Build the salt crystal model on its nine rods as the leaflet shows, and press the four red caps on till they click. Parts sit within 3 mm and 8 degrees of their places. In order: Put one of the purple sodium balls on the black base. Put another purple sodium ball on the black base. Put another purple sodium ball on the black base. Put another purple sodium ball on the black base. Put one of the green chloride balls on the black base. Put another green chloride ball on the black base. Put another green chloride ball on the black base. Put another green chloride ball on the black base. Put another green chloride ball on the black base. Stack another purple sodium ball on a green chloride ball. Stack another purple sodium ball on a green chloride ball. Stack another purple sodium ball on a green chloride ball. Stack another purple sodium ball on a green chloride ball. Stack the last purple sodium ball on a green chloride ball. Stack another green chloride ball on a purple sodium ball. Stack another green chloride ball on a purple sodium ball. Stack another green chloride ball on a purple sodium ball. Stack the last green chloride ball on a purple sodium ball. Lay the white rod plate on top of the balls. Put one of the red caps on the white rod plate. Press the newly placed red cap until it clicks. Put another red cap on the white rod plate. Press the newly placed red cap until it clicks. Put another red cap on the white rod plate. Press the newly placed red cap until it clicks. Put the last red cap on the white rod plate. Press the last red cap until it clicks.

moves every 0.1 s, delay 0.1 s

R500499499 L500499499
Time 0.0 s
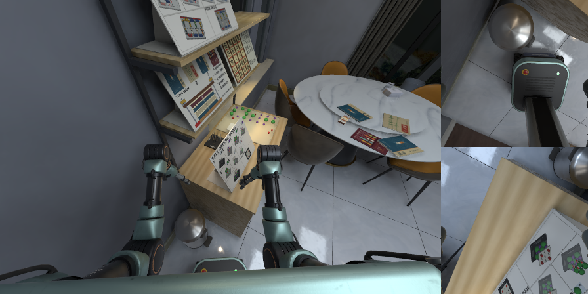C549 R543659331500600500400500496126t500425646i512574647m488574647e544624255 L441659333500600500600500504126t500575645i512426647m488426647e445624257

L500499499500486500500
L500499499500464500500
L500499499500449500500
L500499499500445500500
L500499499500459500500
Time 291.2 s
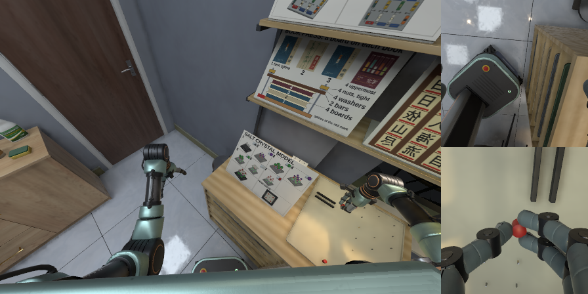C549 R650679312500600500561500579004t500490645i512511647m488511646e623594242 L441659333500600500565500576126t500575645i512426647m488426647e444624257

R498498501
hold
hold
R500499498
R502499494500501500500 B501500502
R505498489500502500500 B502501506
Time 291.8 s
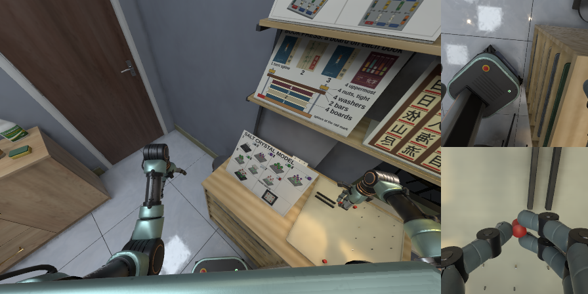C549 R649678314500600500561500579004t500490645i512511647m488511646e622595243 L441659333500600500565500576126t500575645i512426647m488426647e444624257

R509498484501502500500 B503502511
R512498480501503500500 B504503515
R513498475500504500500 B505503518
R514498473500504500500 B505503520
R514499473500504500500 B505503520
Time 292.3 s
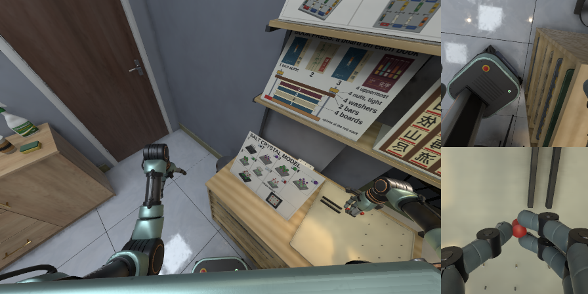C549 R654678305500600500565500576004t500490645i512511647m488511646e627588237 L441659333500600500565500576126t500575645i512426647m488426647e444624257

R513499474500504500500 B505503519
R511498476500503500500 B504503516
R509498481500502500500 B503503513
R505498486500502500500 B503502509
R502498492 B502501505
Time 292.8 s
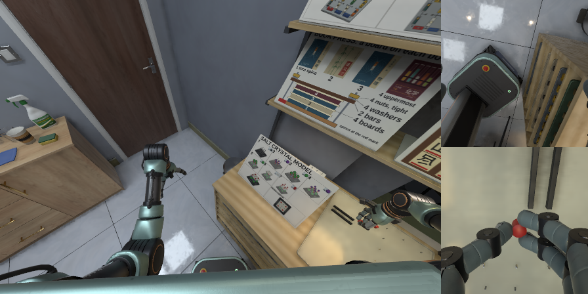C549 R661679293500600500570500572004t500490645i512511647m488511646e633576232 L441659333500600500565500576126t500575645i512426647m488426647e444624257

hold
hold
hold
hold
hold
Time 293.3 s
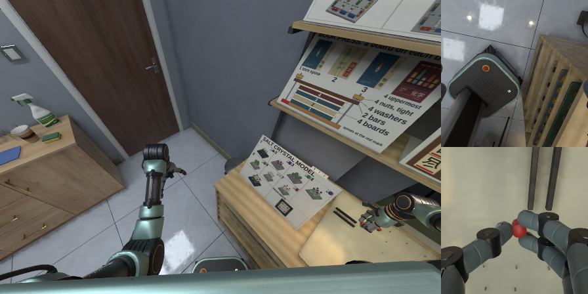C549 R662679291500600500571500571004t500490645i512511647m488511646e633574232 L441659333500600500565500576126t500575645i512426647m488426647e444624257

hold
hold
hold
R497498505
R494497512
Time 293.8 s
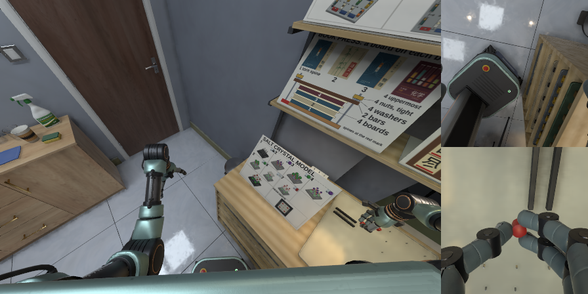C549 R662678291500600500571500571004t500490645i512511647m488511646e633574232 L441659333500600500565500576126t500575645i512426647m488426647e444624257

R489495521
R485494529
R481493539
R478493545
R477493547
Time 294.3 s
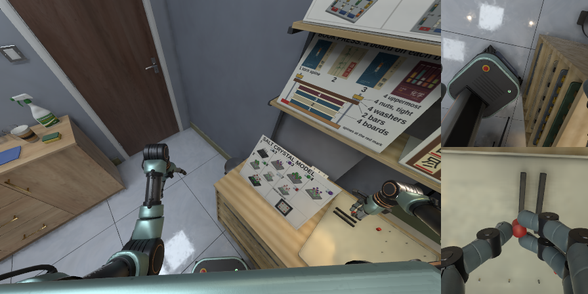C549 R656677305500600500570500571004t500490645i512511647m488511646e628586237 L441659333500600500565500576126t500575645i512426647m488426647e444624257

R478494547
R478495547
R478496546
R479496544
R480497540
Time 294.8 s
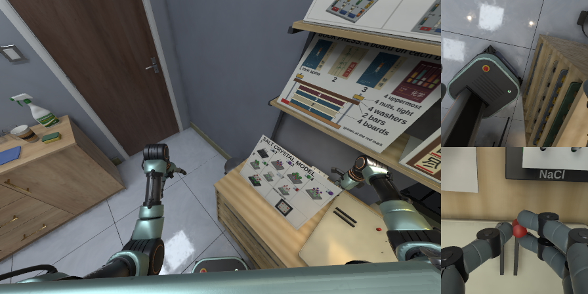C549 R644674331499600500571501571004t500490645i512511647m488511646e614600259 L441659333500600500565500576126t500575645i512426647m488426647e444624257

R485499529
R490499518
R496499507
hold
hold
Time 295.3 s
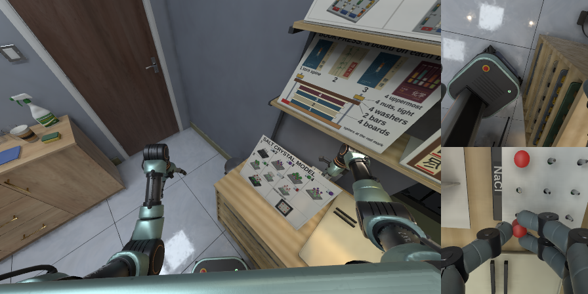C549 R638674345500600499570500571004t500490645i512511647m488511646e605600274 L441659332500600500565500576126t500575645i512426647m488426647e444624256

hold
R498502499
R498505499
R498506500
R499506499
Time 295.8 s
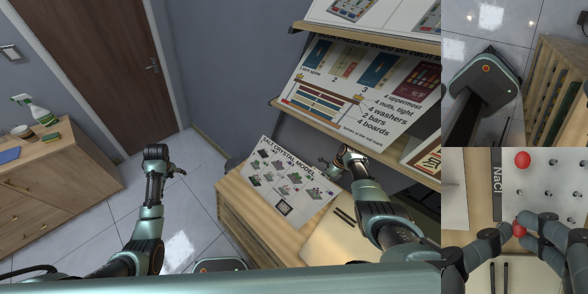C549 R638676345500600500570500571004t500490645i512511647m488511646e604600275 L441659332500600500565500576126t500575645i512426647m488426647e444624256

R499506498
R499504499
R499502499
Rm500498500
Rt500501500i500499500m500499500
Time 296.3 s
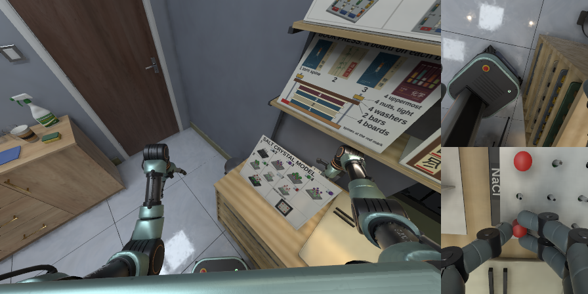C549 R638679346500600500570500571004t500490645i512511647m488511646e603600277 L441659332500600500565500576126t500575645i512426647m488426647e444624256

Rt500499500i500501500m500501500
Rt500498500i500502500m500502500
Rt500497500i500504500m500504500
Rt500497500
hold
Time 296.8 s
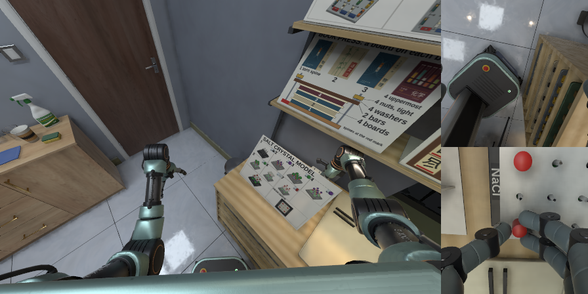C549 R638679346500600500570500571008t500488646i512513647m488513647e603600277 L441659332500600500565500576126t500575645i512426647m488426647e444624256

Rt500498500i500501500m500500499
Rt500498500m500499500
R499494499i500499500
R499491499
R499489499
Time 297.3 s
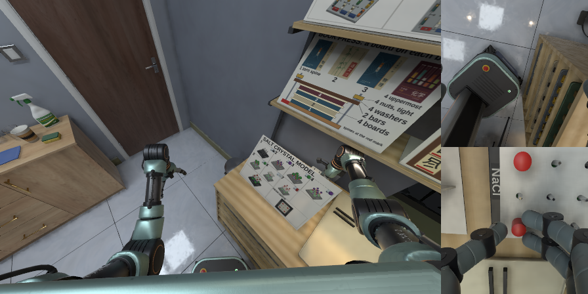C549 R638678346500600500570500571013t500485646i512515647m488515647e603600276 L441659332500600500565500576126t500575645i512426647m488426647e444624256

R499490499
R499493499
hold
hold
Rt500505500i500496500m500495500
Rt500506500i500495500
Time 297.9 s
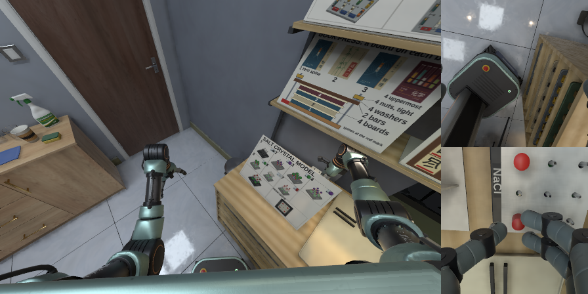C549 R637675346500600500570500571013t500485646i512514647m488514647e604600275 L441659332500600500565500576126t500575645i512426647m488426647e444624256

Rt500506500i500495500m500494500
Rt500506500i500495500m500494500
Rt500505500i500495500m500494500
R499501499t500504499i500497499m500497499
R499504499t500513493i500489495m500489495
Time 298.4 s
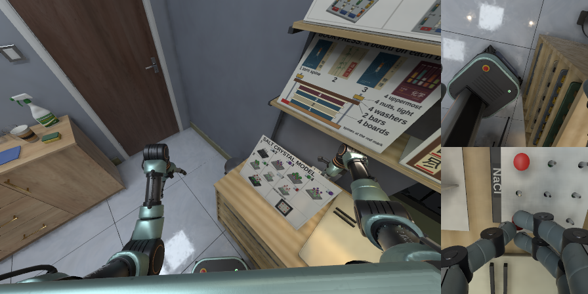C549 R638675346500600500570500571000t500494646i512507647m488506647e604600275 L441659332500600500565500576126t500575645i512426647m488426647e444624256

R499505498t500521487i500483491m500483491
R498505498t500528481i500478487m500477487
R499505499t500525483i500480489m500479488
R499505500
R500505500
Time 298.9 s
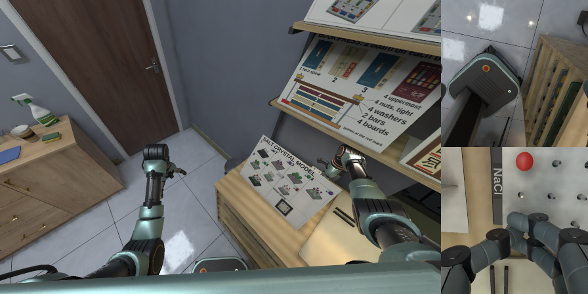C549 R638678346500600500570500571000t500500642i512501644m488500645e604600277 L442659333500600500565500576126t500575645i512426647m488426647e445624257

hold
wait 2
R501501501t500518489i500486493m500485492
R501498501t500513493i500490495m500490495
R500496501t500507497i500494498m500494498
R500494500t500506497i500496498m500496498
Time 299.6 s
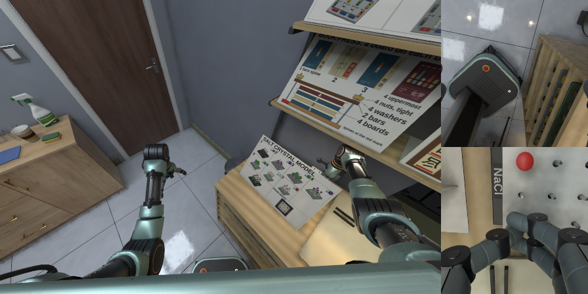C549 R638678346500600499570500571000t500499643i512501645m488500645e604600277 L441659333500600500565500576126t500575645i512426647m488426647e445624257

Rt500502499i500500499m500500499
Rt500493501i500507500m500507500
Rt500487502i500511501m500512501
Rt500487502
Ri500507501
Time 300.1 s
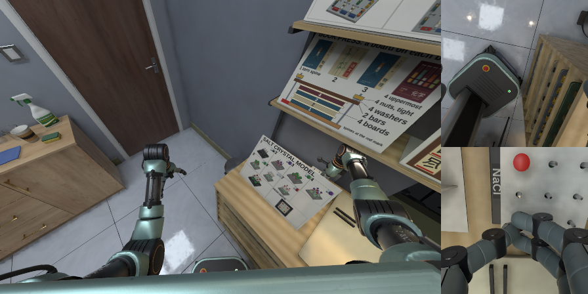C549 R637676346500600500570500571000t500493644i512507645m488507646e604600275 L441659332500600500565500576126t500575645i512426647m488426647e444624256

hold
hold
hold
R499501499
R499504499
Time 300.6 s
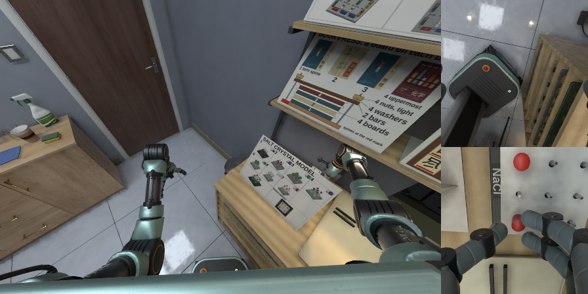C549 R638677346500600500570500571012t500485645i512514646m488514647e604600275 L441659332500600500565500576126t500575645i512426647m488426647e444624256

R498506499
R498505499
R499503499
hold
hold
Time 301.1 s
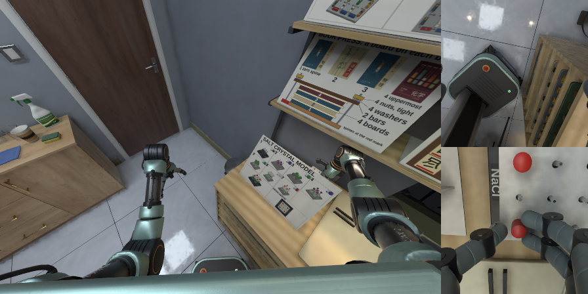C549 R638680346500600500570500571013t500485645i512514646m488514647e603600277 L441659332500600500565500576126t500575645i512426647m488426647e444624256

Rt500504500i500497500m500495500
Ri500496500
Rt500505500i500496500m500494500
Rt500505500i500496500m500500499
R498498498t500499500i500495500
R498496498t500501499i500499500m500496499
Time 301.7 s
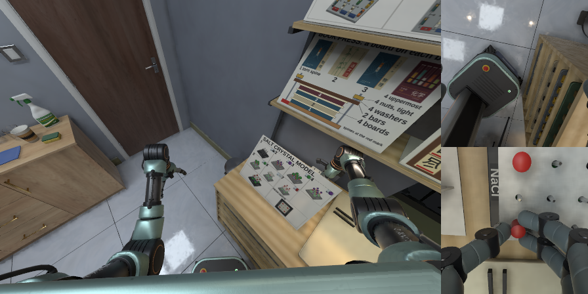C549 R638680346500600500570500571005t500489646i512511647m488511647e603600277 L441659332500600500565500576126t500575645i512426647m488426647e444624256

R499494499i500500499
Rt500502499i500499499
hold
hold
Rt500501500i500499500m500498500
Rt500499500i500500499m500500499
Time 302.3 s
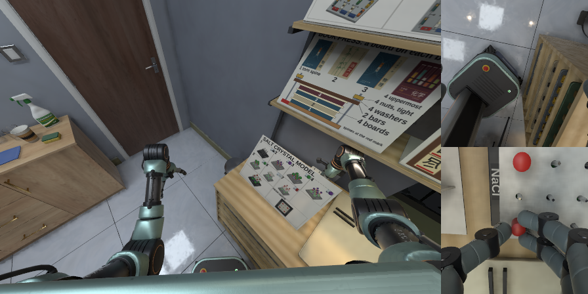C549 R637679346500600500570500571006t500489645i512511647m488511648e603600276 L441659332500600500565500576126t500575645i512426647m488426647e444624256

Rt500498500i500502500m500501500
Rt500497500i500503500m500503500
Rt500496500i500504500m500504500
hold
Rt500499500
Rm500501499
R499494498
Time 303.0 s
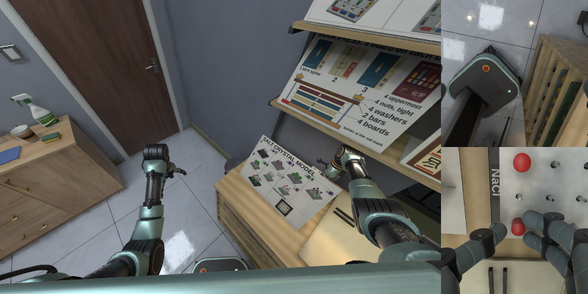C549 R637678346500600500570500571014t500484645i512515647m488516648e603600276 L441659332500600500565500576126t500575645i512426647m488426647e444624256

R499486497m500500499
R504485489500499500500t500499500
R512490475500497500500i500499500
R518498465500493500500i500501500
R520504460500487500500i500501500
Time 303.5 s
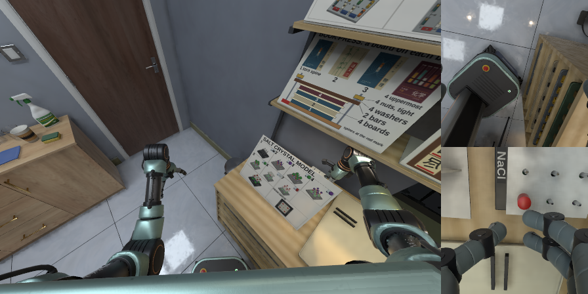C549 R641674339500600500568500573015t500484645i512515647m488515646e608601269 L441659332500600500565500576126t500575645i512426647m488426647e444624256

R519507459500483500500t500499500m500501500
R516506460500482500500
R512505462500482501500t500499500m500501500
R507504462500482501500
R504504459500481500500t500499500i500501500m500501500
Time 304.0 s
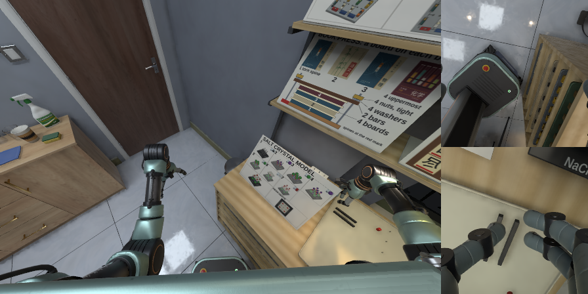C549 R650678318500600500542500591017t500483645i512516647m488516647e619597249 L441659333500600500565500576126t500575645i512426647m488426647e444624257

R500502458500481500500t500499500
R496501462500482500500m500501500
R494500467500484500500
R494500474500488501500t500499500i500501500m500501500
R495499482500492501500
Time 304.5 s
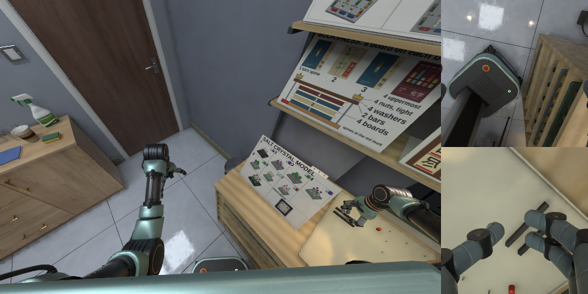C549 R649679299501600500510500599019t500482646i512517647m488517647e630583233 L441659333500600500565500576126t500575645i512426647m488426647e444624257

R496499489500495501500
hold
R499498498500500500500
hold
hold
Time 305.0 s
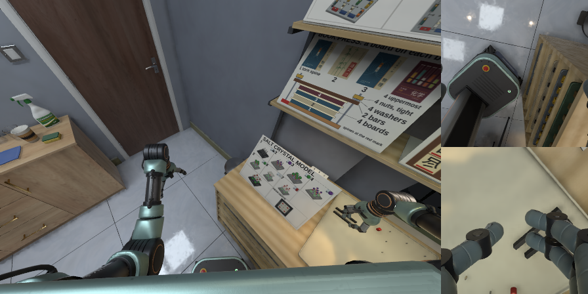C549 R648679295500600500504500600020t500481646i512518647m488518647e633576231 L441659333500600500565500576126t500575645i512426647m488426647e444624257

R499499499 L499499499
R499500499e496506499 L499496499e500496501
Re493508498 L499491499e500492501
Re491508498 L499487499e500488500
Re489508499 L499485499e500485500
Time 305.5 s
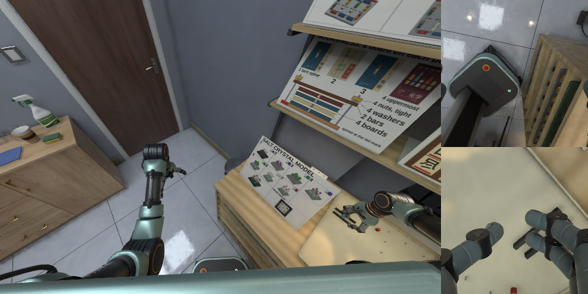C549 R648682295500600500504500600020t500481646i512518647m488518647e631580230 L441658333500600500565500576126t500575645i512426647m488426647e444624257

Re487507500 L499483499e500482500
R500499499e486506502 L499482499e500481500
Re486504503 L499481499e500480500
Re487502504 L499481499e500480500
Re487500505 L499481499e500481500
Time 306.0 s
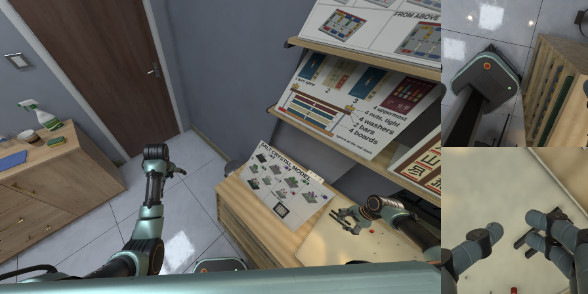C549 R648692295499600500504500600020t500481646i512518647m488518647e625592231 L441659333500600500565500576126t500575645i512426647m488426647e444625257

R499498499e489499505 L499483499e500483500
Re491498505 L499485498e500486500
Re493498504 L499488498e500489501
R499498499 L499493499e500493501
hold
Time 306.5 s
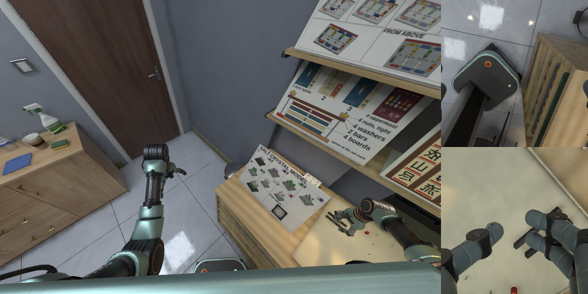C549 R648699295500600500504500600020t500481646i512518647m488518647e619599233 L441659333500600500565500576126t500575645i512426647m488426647e444624257

L499498499
hold
hold
hold
R498498494500498500500
R496498489500495499500t500499500i500501500m500501500
